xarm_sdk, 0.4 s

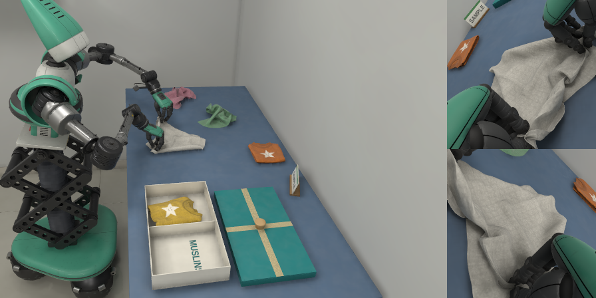R 447 -50 15, -2 0 -100, 99 17 -2, 0, tips 14 39 125, 22 50 126, 5 50 126, -13 47 122, -27 49 109. L 493 132 58, 0 0 -100, -64 77 0, 0, tips 14 -41 124, 22 -50 126, 2 -49 124, -13 -47 122, -27 -49 109. Base. Camera 384 -1653 990, 20 83 -52, 98 -20 7
right.set_servo_cartesian([446.6, -50.0, 15.2, -179.0, 0.1, 99.6])
right.set_gripper_position(0)
right.move_thumb(13.9, 39.2, 124.5)
right.move_index(21.8, 49.9, 125.5)
right.move_middle(4.7, 50.3, 125.7)
right.move_ring(-12.6, 47.2, 121.5)
right.move_little(-27.1, 49.1, 109.4)
left.set_servo_cartesian([492.9, 131.5, 57.6, 179.9, 0.0, -139.9])
left.set_gripper_position(0)
left.move_thumb(13.7, -40.9, 123.5)
left.move_index(21.9, -50.5, 125.7)
left.move_middle(1.8, -49.4, 124.5)
left.move_ring(-12.7, -47.2, 121.6)
left.move_little(-27.2, -49.1, 108.7)
base.move(0.0, 0.0, 0.0)

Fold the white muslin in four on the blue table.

right.set_servo_cartesian([455.2, -52.4, 45.8, -179.4, 0.0, 98.6])
right.move_thumb(20.6, 80.5, 100.1)
right.move_index(17.8, 24.9, 112.5)
right.move_middle(4.9, 37.9, 118.7)
right.move_ring(-12.6, 47.4, 121.5)
right.move_little(-27.5, 49.8, 109.3)
left.set_servo_cartesian([495.6, 131.1, 74.9, 179.9, 0.0, -140.4])
left.move_thumb(21.0, -78.6, 100.6)
left.move_index(18.0, -25.7, 113.4)
left.move_middle(4.8, -39.9, 119.3)
left.move_ring(-12.7, -47.6, 121.8)
left.move_little(-27.1, -49.1, 108.7)
base.move(0.0, 0.1, 0.0)
